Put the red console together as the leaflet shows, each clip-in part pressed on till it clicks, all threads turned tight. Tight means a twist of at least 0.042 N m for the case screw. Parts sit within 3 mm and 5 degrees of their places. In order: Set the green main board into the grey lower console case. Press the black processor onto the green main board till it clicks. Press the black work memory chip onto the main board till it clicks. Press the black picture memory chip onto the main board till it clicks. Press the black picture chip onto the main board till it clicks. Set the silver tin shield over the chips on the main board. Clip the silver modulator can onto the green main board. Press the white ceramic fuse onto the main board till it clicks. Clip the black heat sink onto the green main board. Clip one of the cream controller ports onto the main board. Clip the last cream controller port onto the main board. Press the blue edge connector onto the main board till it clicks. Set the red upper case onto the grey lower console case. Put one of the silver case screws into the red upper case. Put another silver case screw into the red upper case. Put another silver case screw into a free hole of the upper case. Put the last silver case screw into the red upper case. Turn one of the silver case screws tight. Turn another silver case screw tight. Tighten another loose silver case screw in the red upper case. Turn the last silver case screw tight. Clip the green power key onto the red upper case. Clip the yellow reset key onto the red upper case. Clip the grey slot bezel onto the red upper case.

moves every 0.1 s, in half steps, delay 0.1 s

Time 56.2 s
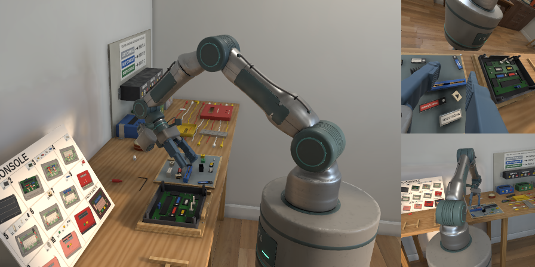C520 R492648568561566455450488414056e516547556

R495502531503464503500
R495502531504464502500
R495504531504464502500
R495506529503464503500
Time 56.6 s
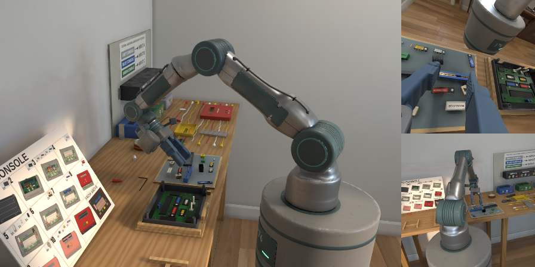C520 R490649575569567474474489404056e512549553

R495510529503466503500
R497514521501474503500
R497516512502484501500
R499512506502492501500
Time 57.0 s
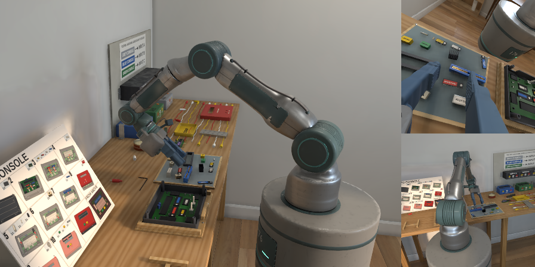C520 R489653580571569487493489401056e510551551

hold
hold
R503496497
hold
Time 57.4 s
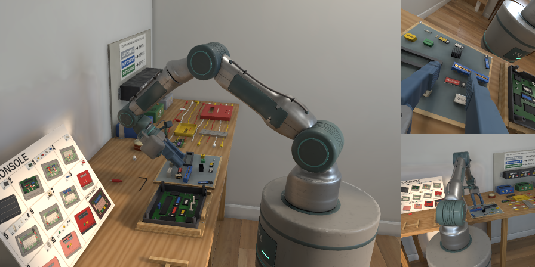C520 R489653580572569489495489401056e510551551

hold
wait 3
R505512494
R507526490
R505530489
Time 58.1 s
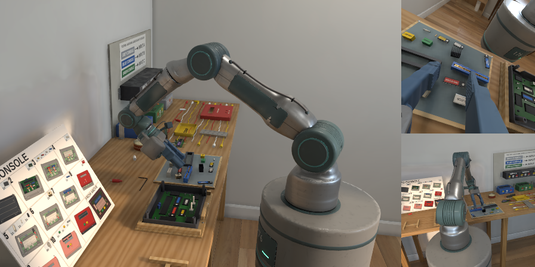C520 R489656579572569489495489401056e509552551

R503524495
R503514499
R502506501
R502502501
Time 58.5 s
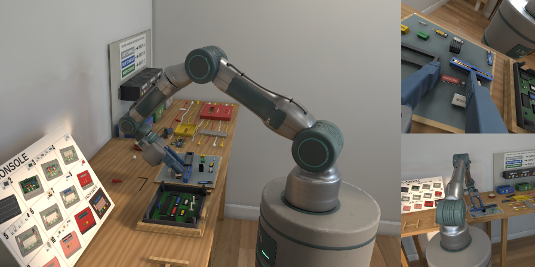C520 R489660579572569489494490401055e508554551

hold
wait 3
R502500501499500502491
hold
hold
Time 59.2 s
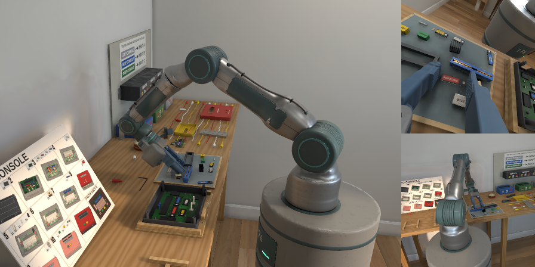C520 R489660579571569489494491401050e508554551

hold
hold
R502500496498500499495
hold
hold
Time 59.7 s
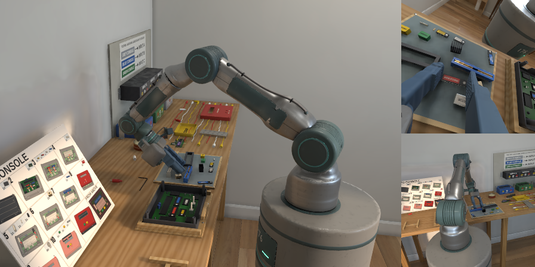C520 R489660579572569490494491401050e508554551

R502490496
R503478495
R503460488
R502450472
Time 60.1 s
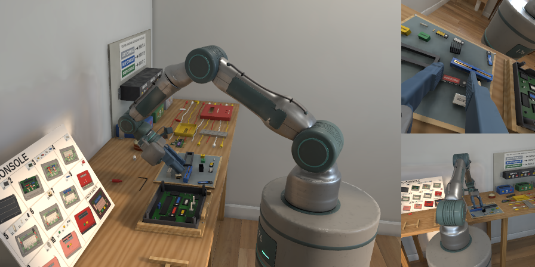C520 R489657579572569489494490401050e509552550

R499454440500502500500
R497466411500504500500
R498482395500504500500
R498494391498506499500
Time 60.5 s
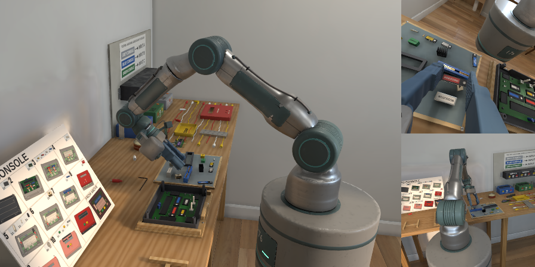C520 R489649565571569488493491401050e510543541

R496500390498506499500
R496500390497506501500
R497498388499506502500
R497498388499506502500
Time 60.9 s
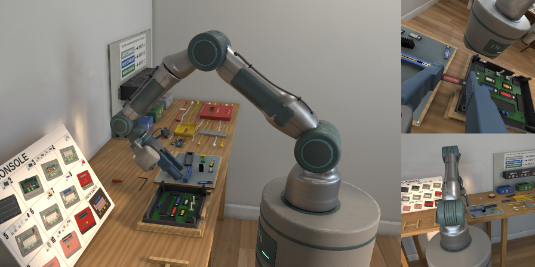C520 R488650542571569486490490401050e509539530

R496500390500506500500
R496500390498506499500
R496502395497506501500
R496506403499506502500
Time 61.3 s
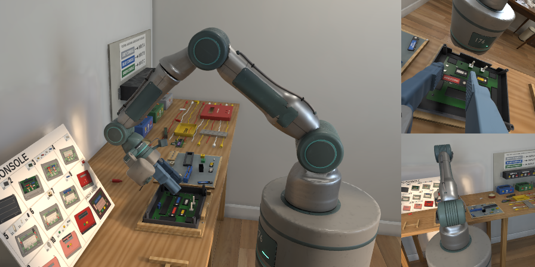C520 R487650519571569484487490401050e509537518

R498516428
R499522455498504499500
R499516482
hold
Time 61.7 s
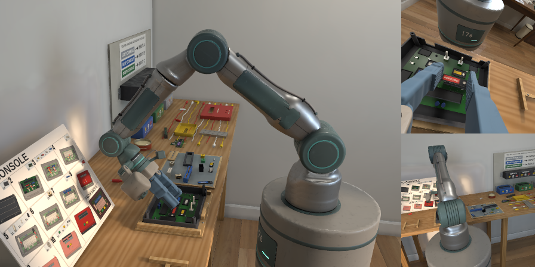C520 R487654506570569482484490402050e506539513

R503498499
hold
hold
hold
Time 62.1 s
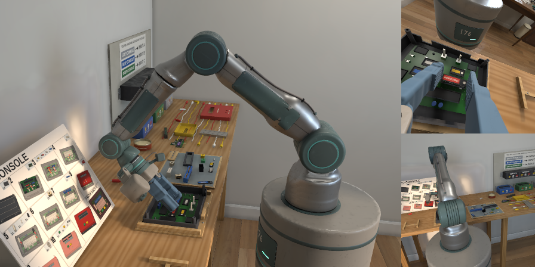C520 R487654505570569481484490402050e507539513

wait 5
R503506497502500501500
R506514496
R505516498
R503512499502500501500
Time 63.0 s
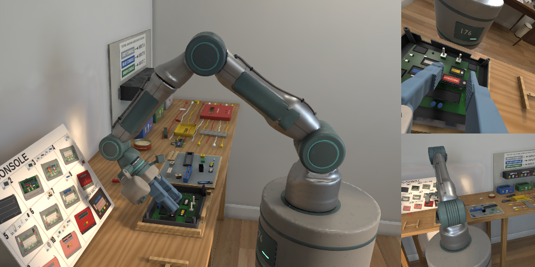C520 R487656505570569482484491402050e506540513

hold
R501500498500500500510
R501500498500500500504
hold
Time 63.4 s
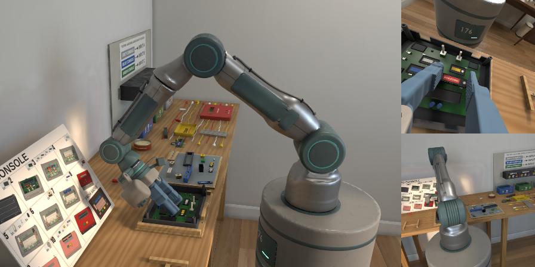C520 R487657505570569482484491402052e505541513

R504500502
hold
hold
R503498499
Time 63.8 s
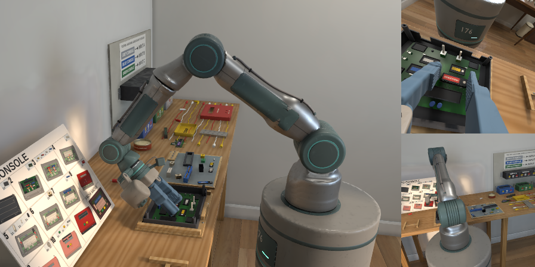C520 R487657505570569483484492402054e505541513

R503490499
R503482497
R502482496
R501488503
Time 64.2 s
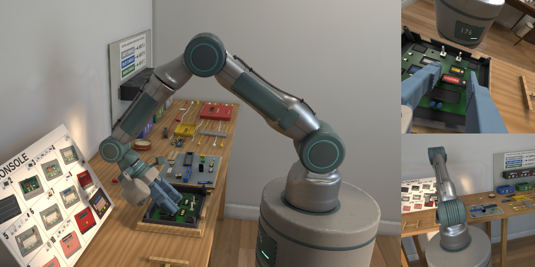C520 R487655505570569482484491402054e506539513

R503494526510500498500
R508496545517500497500
R506500536514500498500
R505506513
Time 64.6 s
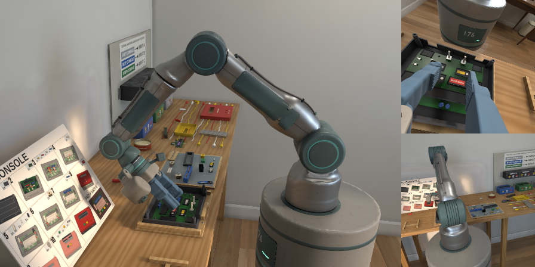C520 R488654511571569487483499401054e507539514

R503508499
R503510497
R503512497
R505514498
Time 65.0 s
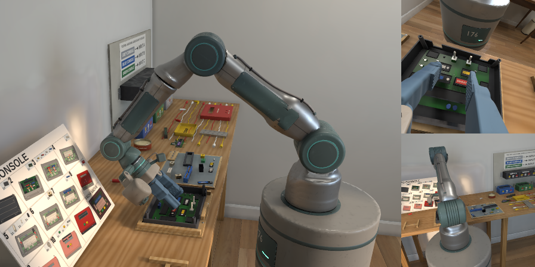C520 R488656512571569488484500401054e506541514

R507514499
hold
R505506498
R501498498
R500488496
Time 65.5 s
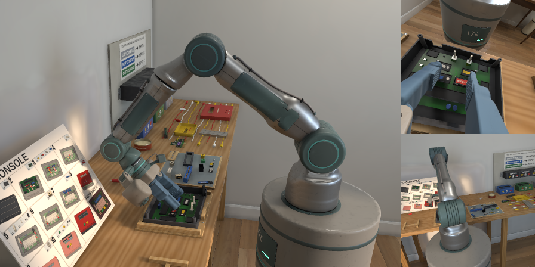C520 R488657512571569488484500401054e506541514

R502478492
R503480493
hold
hold
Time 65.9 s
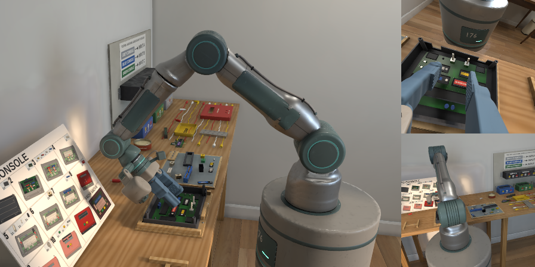C520 R488654511571569488484500401054e507539514

hold
R503488499
R504478502499500502477
R507472519499498506500
R514472542501496512500
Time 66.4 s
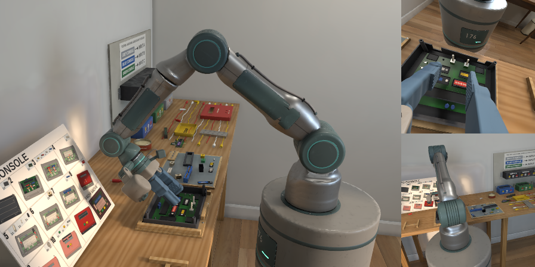C520 R488651511571570488484500401048e509536514

R523482570503494521500
R530494593502492529500
R533502606502492534500
R532504607504492535500
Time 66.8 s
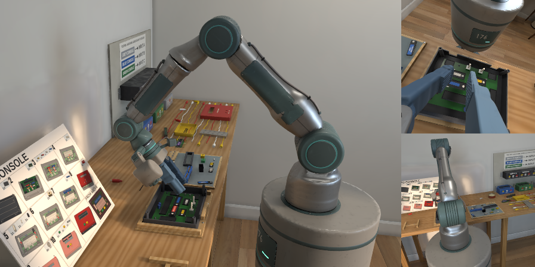C520 R492649528558581491488498401031e521525522

R531504605505490533500
R531502605505490533500
R530502606505490533500
R530502606505490533500
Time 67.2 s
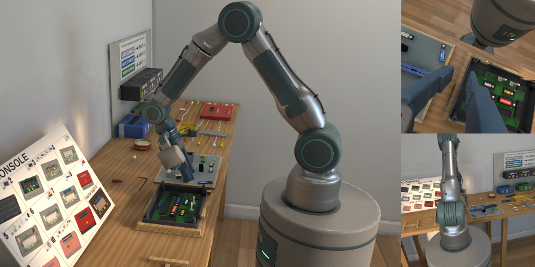C520 R498650550537593495495497400031e534517531

R531502605505492533500
R531502605504492535500
R530504602505492533500
R527508594504492529500
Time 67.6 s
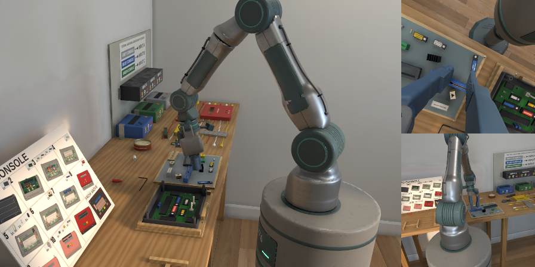C520 R504651573514599498501498400031e546513540

R519516568503494521500
R512520541505496513500
R505514518504498506500
hold
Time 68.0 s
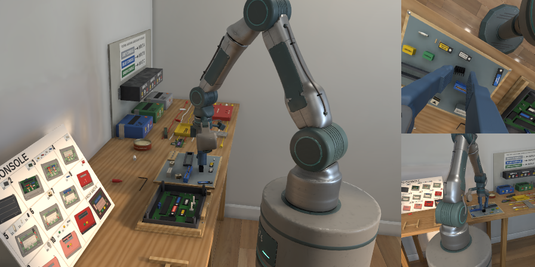C520 R507655586501600500505500400031e549514545

hold
R501498498
hold
hold
